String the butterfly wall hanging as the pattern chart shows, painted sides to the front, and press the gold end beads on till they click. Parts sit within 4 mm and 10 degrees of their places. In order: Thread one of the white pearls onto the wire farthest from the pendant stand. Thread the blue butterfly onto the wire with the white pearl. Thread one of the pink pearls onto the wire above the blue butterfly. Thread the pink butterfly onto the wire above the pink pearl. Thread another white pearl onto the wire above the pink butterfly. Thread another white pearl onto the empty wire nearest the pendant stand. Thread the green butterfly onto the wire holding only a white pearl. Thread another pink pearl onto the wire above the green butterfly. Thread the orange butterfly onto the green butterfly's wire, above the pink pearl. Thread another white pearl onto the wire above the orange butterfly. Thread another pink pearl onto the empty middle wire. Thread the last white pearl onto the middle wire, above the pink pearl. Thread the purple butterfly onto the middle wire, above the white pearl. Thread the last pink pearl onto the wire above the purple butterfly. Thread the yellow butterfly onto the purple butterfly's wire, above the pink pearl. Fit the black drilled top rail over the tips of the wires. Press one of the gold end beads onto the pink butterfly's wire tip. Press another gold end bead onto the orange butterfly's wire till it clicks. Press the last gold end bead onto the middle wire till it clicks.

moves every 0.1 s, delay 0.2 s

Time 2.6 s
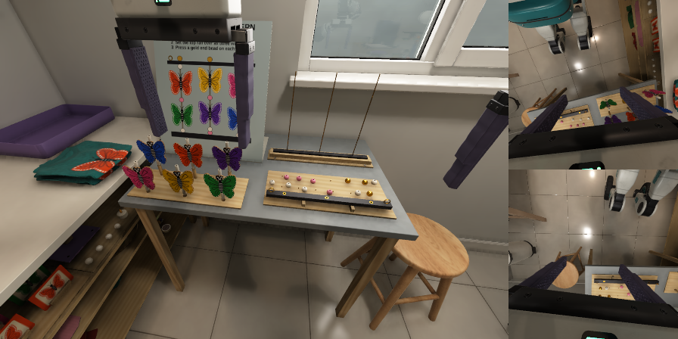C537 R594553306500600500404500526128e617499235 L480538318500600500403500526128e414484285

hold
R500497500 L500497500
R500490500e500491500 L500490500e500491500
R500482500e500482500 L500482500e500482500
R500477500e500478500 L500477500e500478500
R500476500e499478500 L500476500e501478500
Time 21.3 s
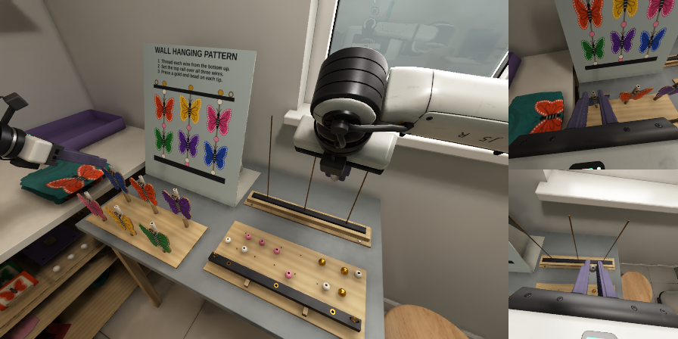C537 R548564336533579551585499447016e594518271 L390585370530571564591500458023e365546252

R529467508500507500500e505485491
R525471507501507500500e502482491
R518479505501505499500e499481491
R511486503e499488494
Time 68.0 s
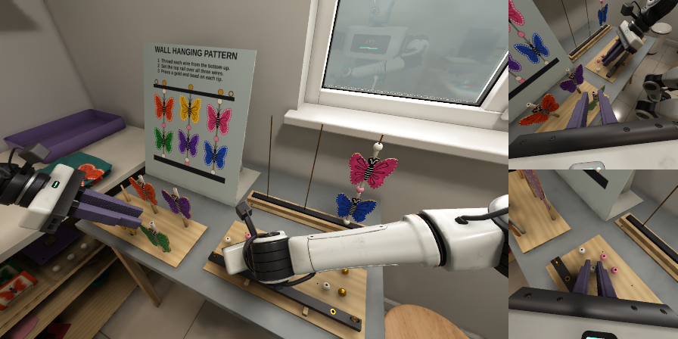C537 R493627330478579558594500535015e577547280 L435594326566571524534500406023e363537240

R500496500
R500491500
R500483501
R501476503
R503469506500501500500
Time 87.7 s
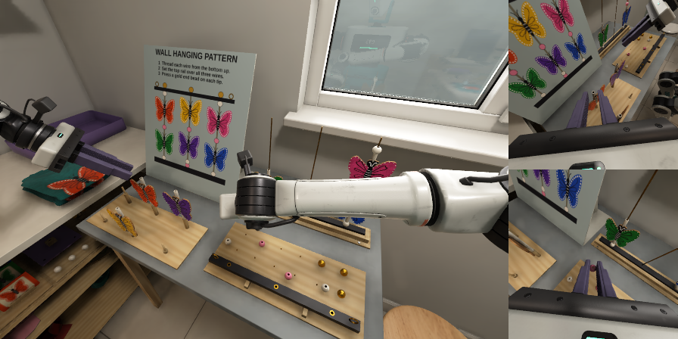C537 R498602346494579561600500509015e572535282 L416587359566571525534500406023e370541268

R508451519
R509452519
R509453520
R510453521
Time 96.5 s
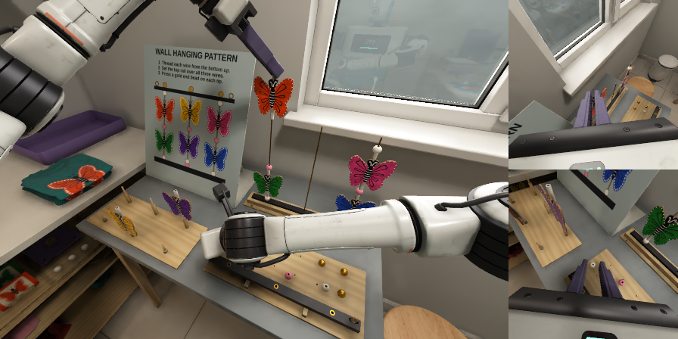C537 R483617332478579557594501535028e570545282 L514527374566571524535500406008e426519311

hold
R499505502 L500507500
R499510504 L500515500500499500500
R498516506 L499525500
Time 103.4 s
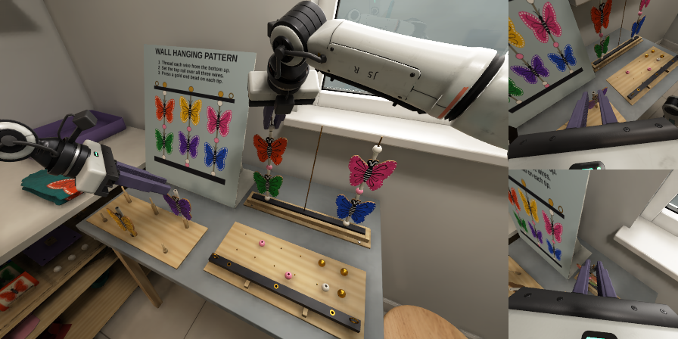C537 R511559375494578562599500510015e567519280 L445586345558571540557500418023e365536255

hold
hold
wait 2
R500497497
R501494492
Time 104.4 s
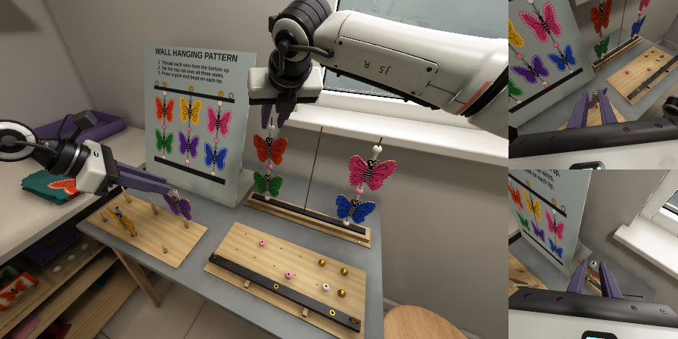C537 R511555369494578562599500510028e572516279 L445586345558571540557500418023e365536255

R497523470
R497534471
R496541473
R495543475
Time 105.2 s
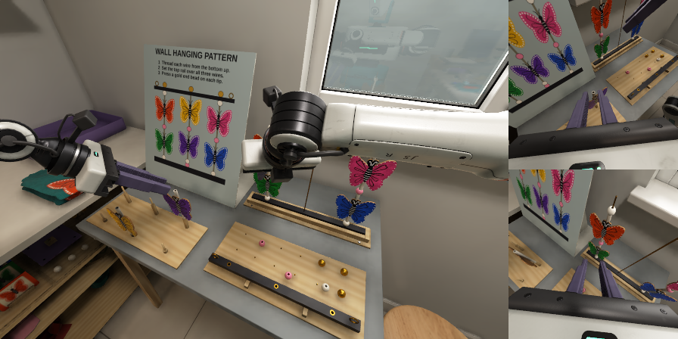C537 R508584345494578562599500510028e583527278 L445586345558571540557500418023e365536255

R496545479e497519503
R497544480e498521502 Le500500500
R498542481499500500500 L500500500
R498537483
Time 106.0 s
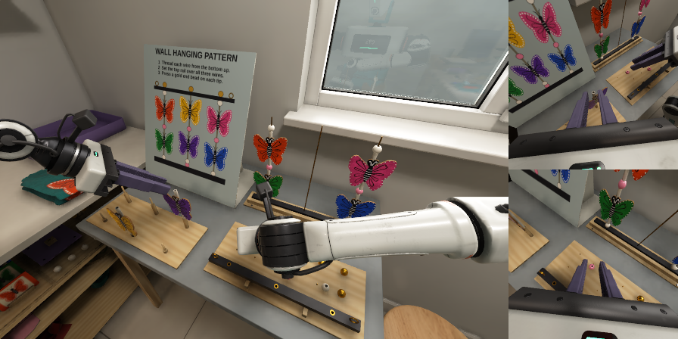C537 R506616330494579561600500510028e582543279 L445586345558571540557500418023e365536255

hold
hold
R500504502
R500510505
R499516507
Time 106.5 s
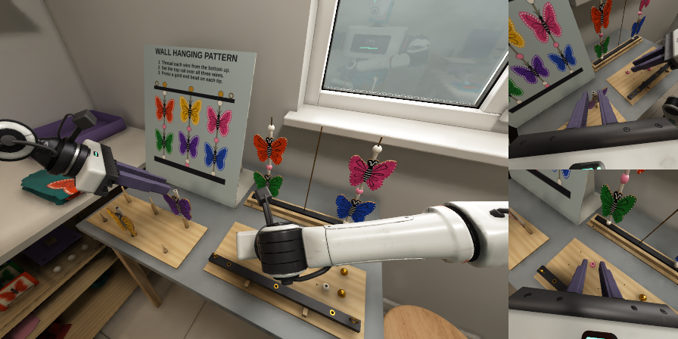C537 R506617330494579561600500510028e582544279 L445586345558571540557500418023e365536255

R499519509
R499518508e494507501
R500515507e494506501
R499509505
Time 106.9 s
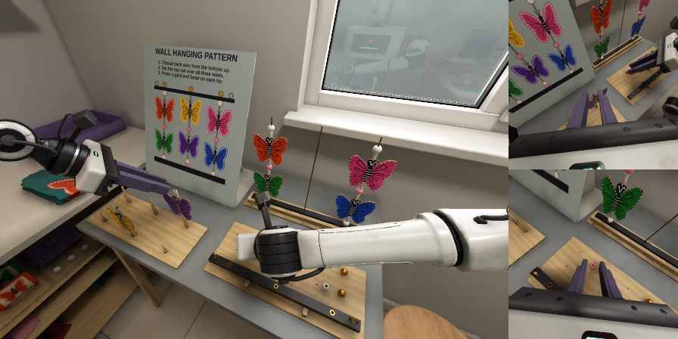C537 R506624333494579561600500510028e579548279 L445586345558571540557500418023e365536255

R500505503
R500502502
hold
hold
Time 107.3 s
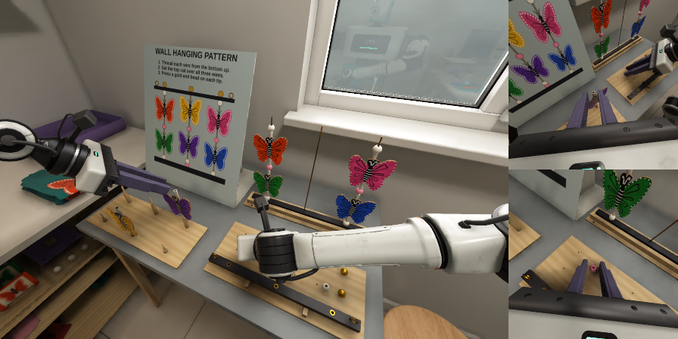C537 R505628335494579561600500510028e579550279 L445586345558571540557500418023e365536255

R500500499500500500472
hold
hold
hold
hold
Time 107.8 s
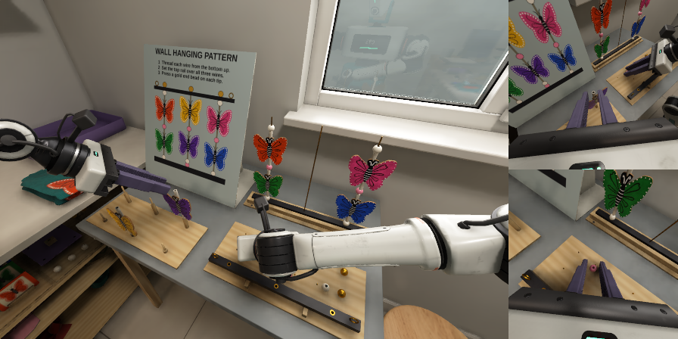C537 R505628335494579561600500510028e579550279 L445586345558571540557500418023e365536255

hold
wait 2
R500497501
R500492501
R501484500
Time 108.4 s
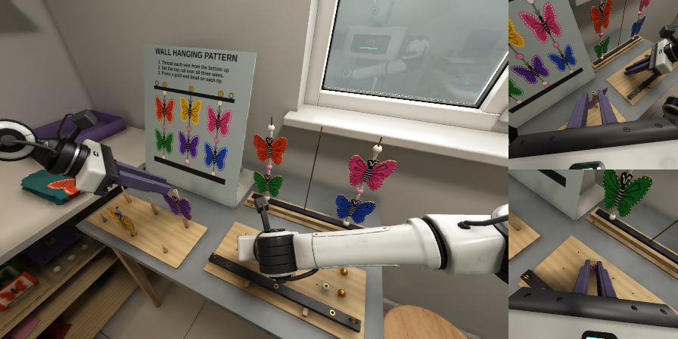C537 R505628335494579561600500510015e579549279 L445586345558571540557500418023e365536255

R502476501
R504468504
R507462506e508475499
R510458508e510472497
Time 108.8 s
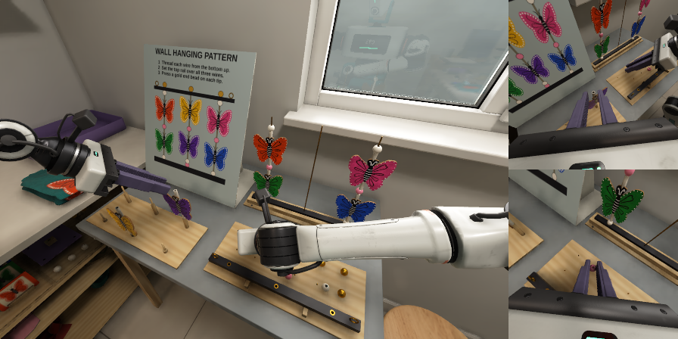C537 R506620336494579561600500510015e581544279 L445586345558571540557500418023e365536255

R511455509e512472495
R513454510
R513455511
R514455511
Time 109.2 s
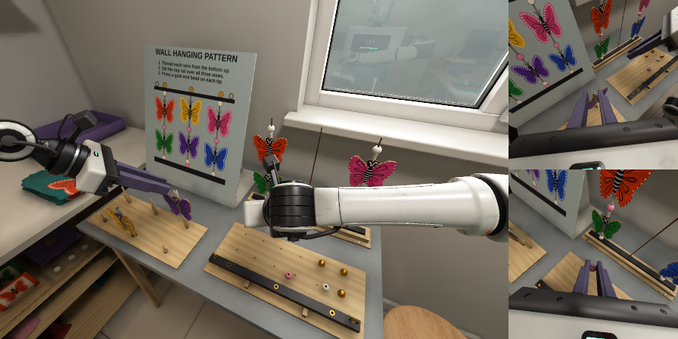C537 R511600339494579561599500510015e586532277 L445586345558571540557500418023e365536255

R515455511
R516455513
R517456514
R517457513
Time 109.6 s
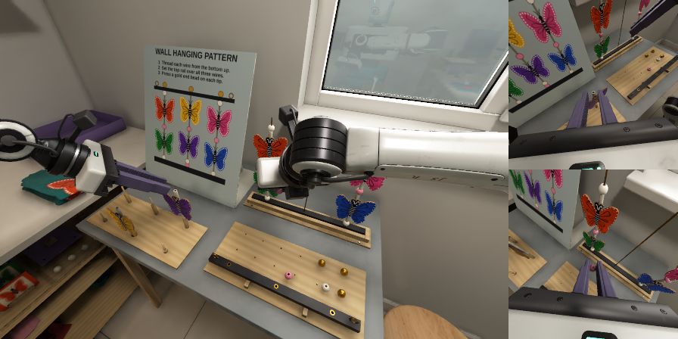C537 R517580344494579561599500510015e591522274 L445586345558571540557500418023e365536255

R519457514e505480491
R520458515
R521460516
R523468518
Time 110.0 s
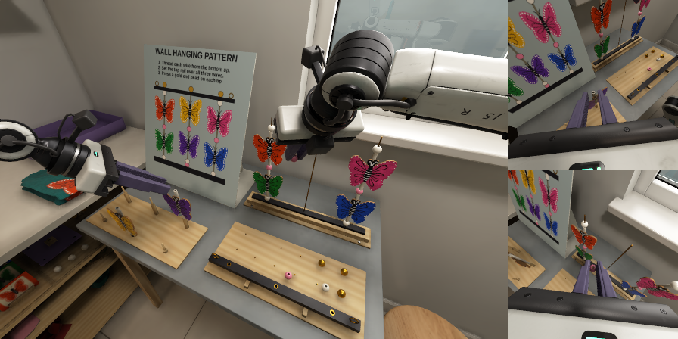C537 R525560351494579561599500510015e593514270 L445586345558571540557500418023e365536255

R524476518
R521488516
R517497514
R511502509
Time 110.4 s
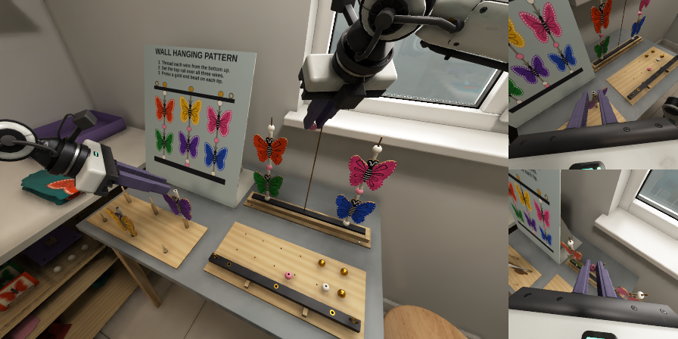C537 R535548358494579561600500510015e594512269 L445586345558571540557500418023e365536255

R506504505
hold
R501501501
hold
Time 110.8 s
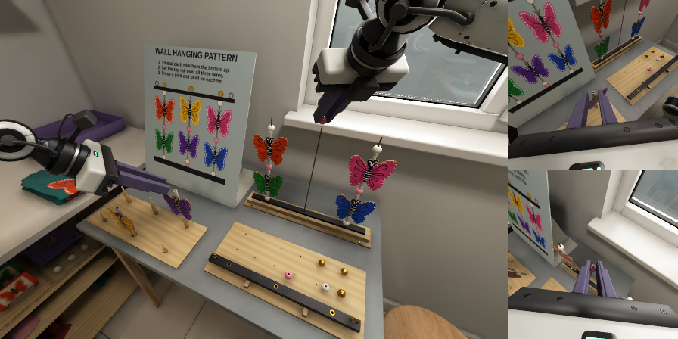C537 R539548362494579561600500510015e595513269 L445586345558571540557500418023e365536255

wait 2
R500501500
R500502500
R500504500
R500504500
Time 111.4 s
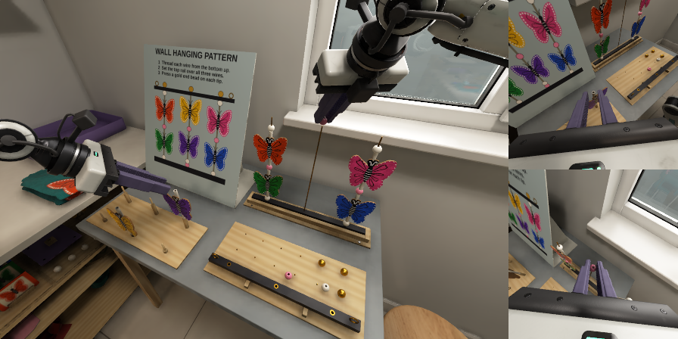C537 R540549362494579561600500510015e595514269 L445586345558571540557500418023e365536255

R500504500
R500504500
R500504500
hold
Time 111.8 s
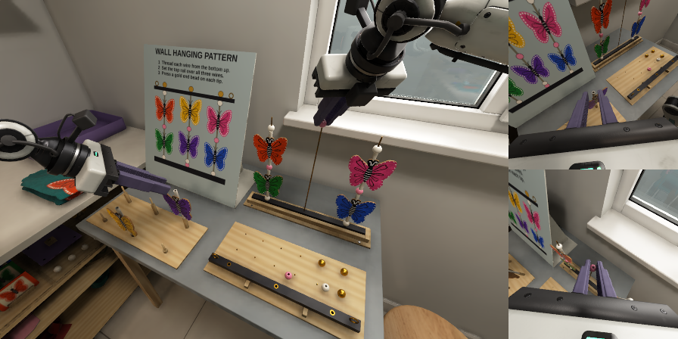C537 R539550362494579561599500510015e595514269 L445586345558571540557500418023e365536255

hold
hold
R500507500
R500516500
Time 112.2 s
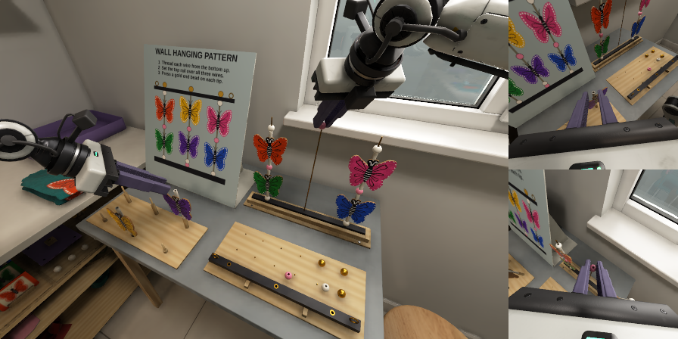C537 R539551362494579561600500510015e596515269 L445586345558571540557500418023e365536255

R500528500
R500537500
R500544500
R500546500
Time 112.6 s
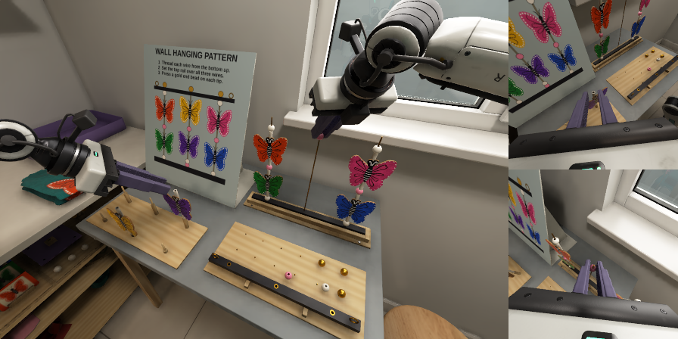C537 R540563362494579561600500510015e598520269 L445586345558571540557500418023e365536255

R500546500
R500546500
R500546500e501518502
R499545500
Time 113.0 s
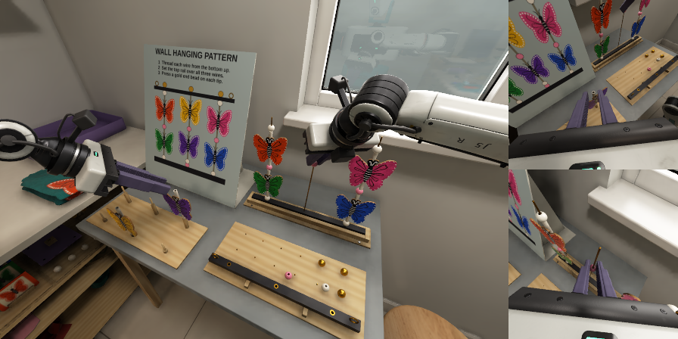C537 R540584362494579561600500510015e600530270 L445586345558571540557500418023e365536255

R499545499
R500546500
R501545500
R500543500
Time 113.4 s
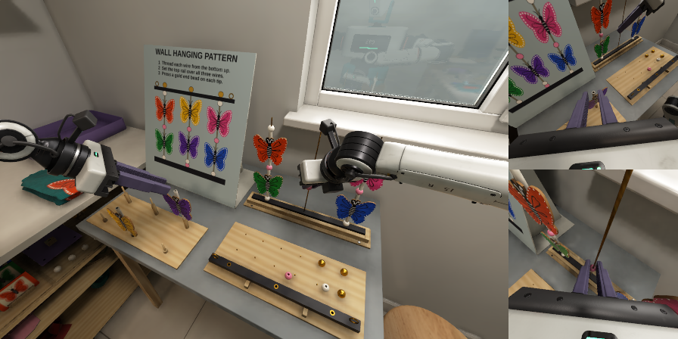C537 R539604362494579561600500510015e599540271 L445586345558571540557500418023e365536255

R500536500
R500528500e496512501
R500517499
R500508500500500500513
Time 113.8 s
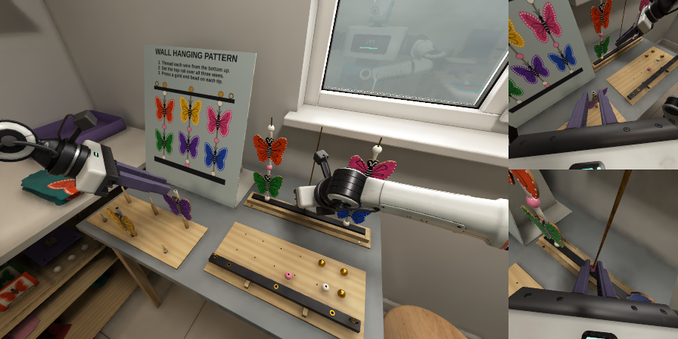C537 R540621362494579561600500510015e597548271 L445586345558571540557500418023e365536255

R500503500
hold
hold
hold
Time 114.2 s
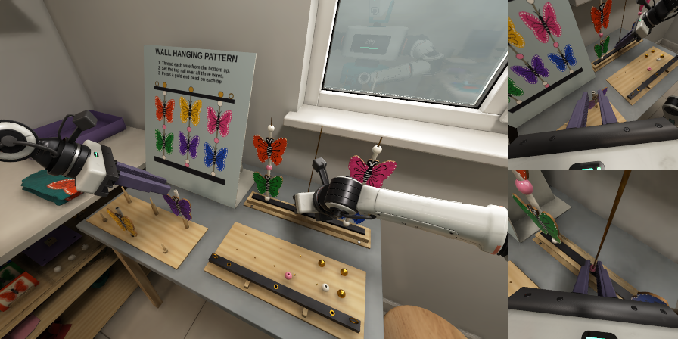C537 R539623362494579561600500510021e597549272 L445586345558571540557500418023e365536255

hold
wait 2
R501497497
R501494493
R501489488500499500500
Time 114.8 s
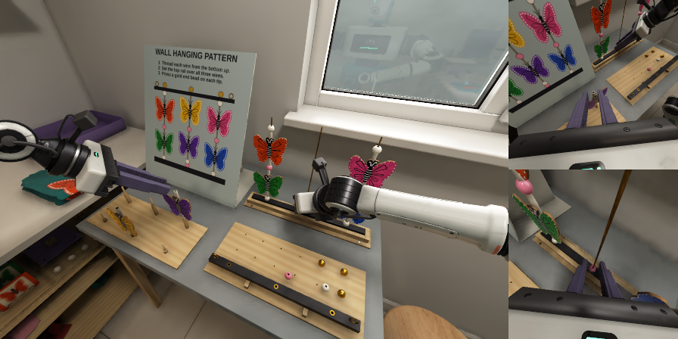C537 R540622361494579561600500510028e597549271 L445586345558571540557500418023e365536255

R501486483500498500500
R501486478500495500500
R502488475500491500500
R502492471500487500500
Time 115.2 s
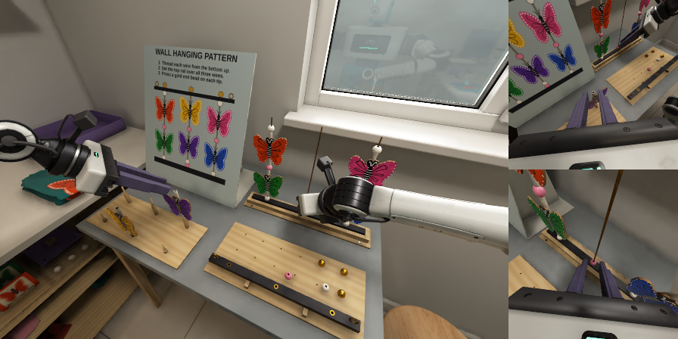C537 R540617354491579561599500514028e603546268 L445586345558571540557500418023e365536255

R502495467500484500500e525490478
R502498462500482500500
R503501459499482500500
R504503457499483500500
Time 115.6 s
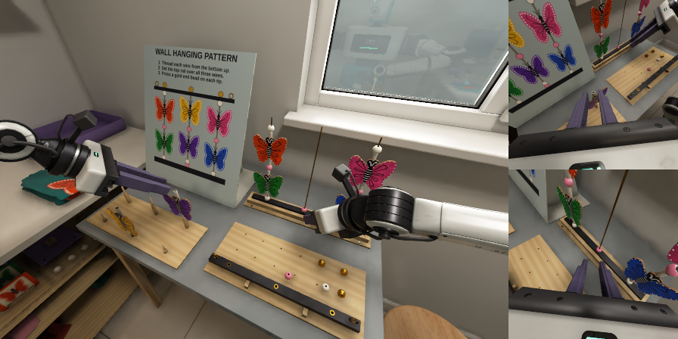C537 R541614339478578558593500536028e615542257 L445586345558571540557500418023e365536255

R504505455499483500500
R504505454499482500500e520493468
R504505455499482500500e518490469
R504504459500484500500e514494471
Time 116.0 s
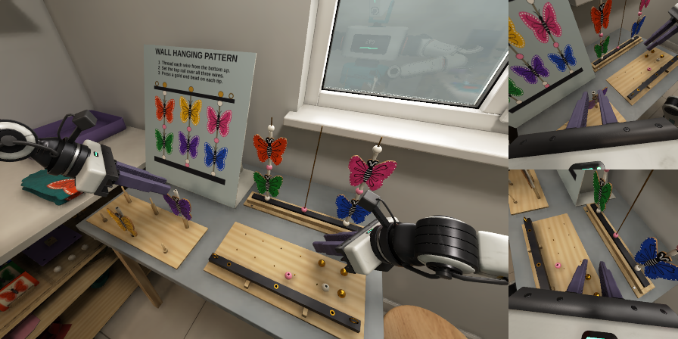C537 R543615319463579550580500560028e625540243 L445586345558571540557500418023e365536255

R503504464500486500500e511496475
R502503474499489500500
R502502484499493500500
R501501492
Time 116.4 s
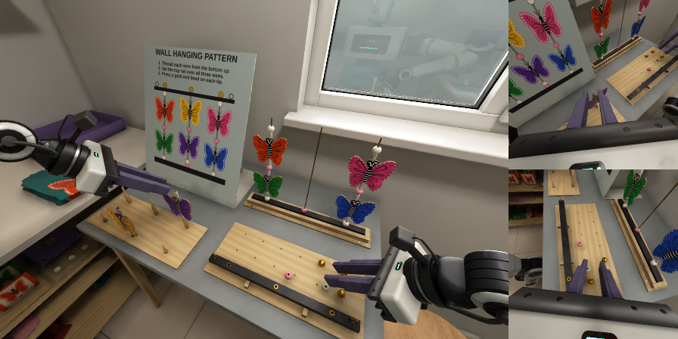C537 R544617304454578541566499575028e630539232 L445587345558571540557500418023e365536255

R500501498499499500500
hold
hold
R499504501
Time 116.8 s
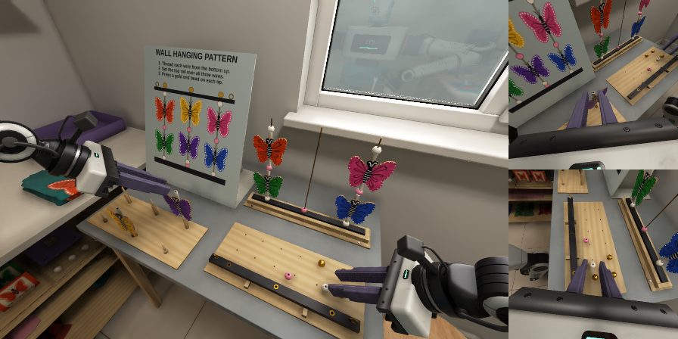C537 R545618302452579539564500577028e631538230 L445587345558571540557500418023e365536255

R497509502
R494516504
R493520506
R494518506
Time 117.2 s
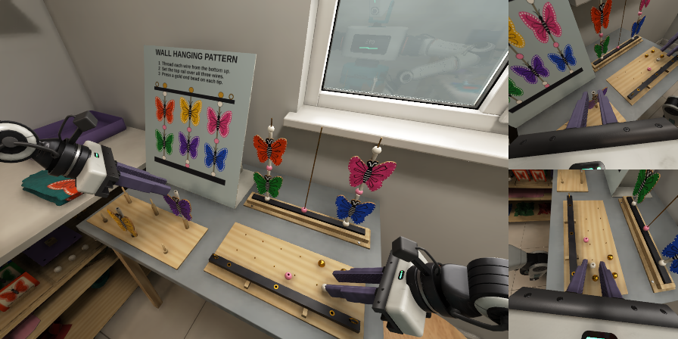C537 R543622303452579539564500577028e630541233 L445587345558571540557500418023e365536255

R495514505
R496510504
R497506502
hold
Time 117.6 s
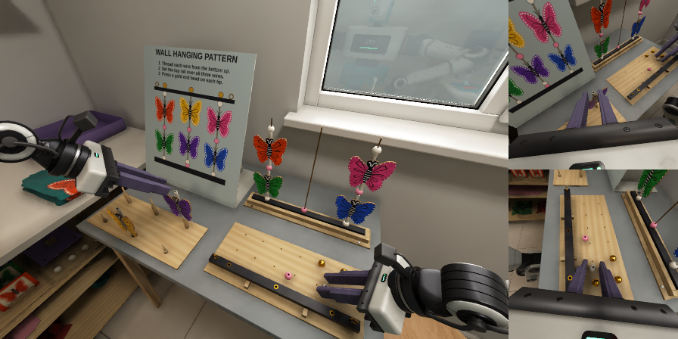C537 R541628305452579539564500577028e628545238 L445587345558571540557500418023e365536255

hold
hold
R500500500500500500472
hold
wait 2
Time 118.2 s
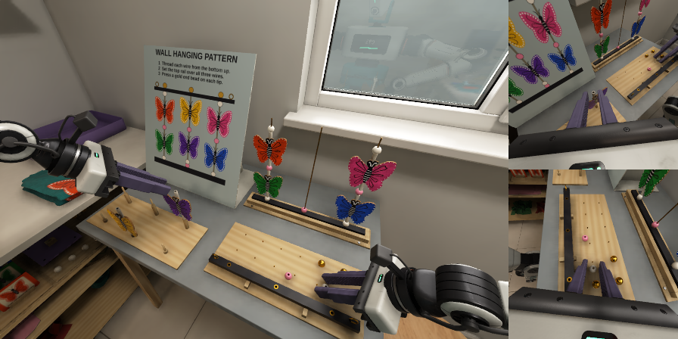C537 R540629305452579539564500577028e628545238 L445587345558571540557500418023e365536255

hold
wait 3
R500496500e501495500
R500491500e501491500
R500484501
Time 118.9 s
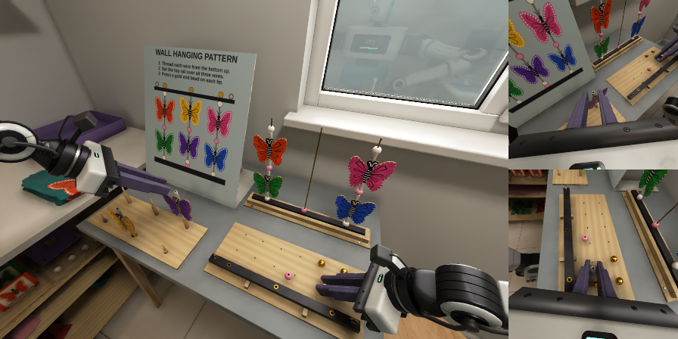C537 R540629305452579539564500577016e628544238 L445587345558571540557500418023e365536255

R500477504500501500500
R500470508500503500500
R499464513500505500500
R499460518500507500500e496482506
